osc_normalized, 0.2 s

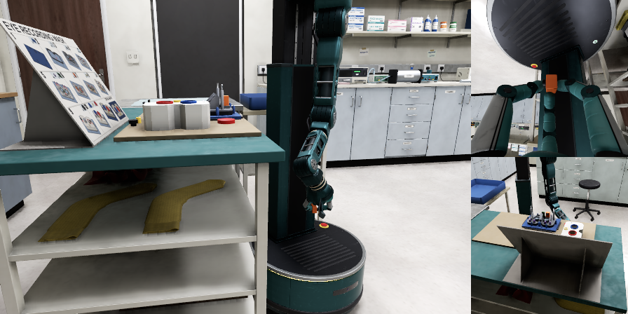R 155 -98 516, -56 38 -74, -79 -51 33, 16, tips 0 -20 152, 18 10 152, -7 4 147. Base. Camera 1011 -905 1014, -85 45 -26, 47 88 -1

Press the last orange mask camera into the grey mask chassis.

[-0.001, 0.001, 0.110, 0.000, 0.000, 0.000, 0.99, 0.000, 0.000, 0.000, 0.000, 0.000, 0.000, 0.000, 0.000, 0.000, 0.000, 0.000, 0.000]
